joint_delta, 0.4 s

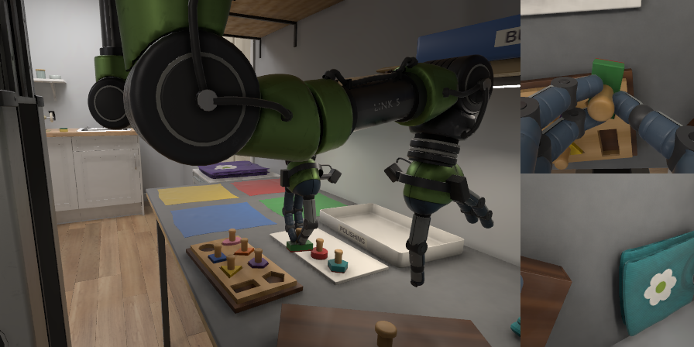R joints 0 -4 104 0 -112 0, 482 -221 947, 48 0 -88, 88 0 48, 126, tips 0 -75 146, 12 74 147, -12 74 147. L joints -29 -9 101 37 -78 108, 355 -6 904, 0 1 -100, -14 -99 -1, 2, tips 0 11 144, 12 -12 147, -12 -5 145. Torso joints 787. Base. Camera 26 -508 1147, 43 88 -20, 90 -43 1

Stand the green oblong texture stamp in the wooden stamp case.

R500501499500500500500 L393378597446639665498t500492496i500510496m500504498
